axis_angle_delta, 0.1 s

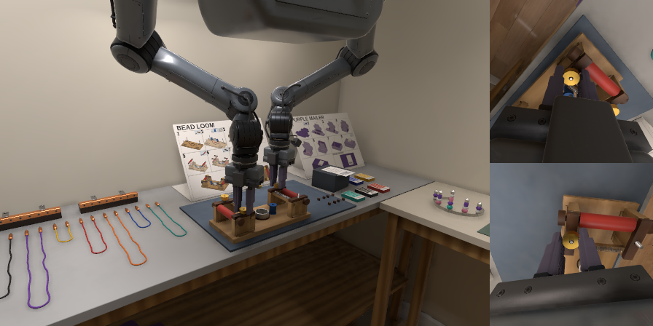R 282 -245 101, 0 0 -100, -96 -28 0, 24. L 181 -36 101, 0 0 -100, 83 55 0, 24. Base. Camera -459 417 457, 78 -56 -28, -57 -82 2

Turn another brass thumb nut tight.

right position: 0.1 0.0 0.0; rotation: 0.12 -0.12 -0.99 0.5; gripper: 1.9
left position: 0.0 0.0 0.0; rotation: -0.07 -0.06 -1.00 0.2; gripper: 1.8
base: 0.0 0.0 0.0
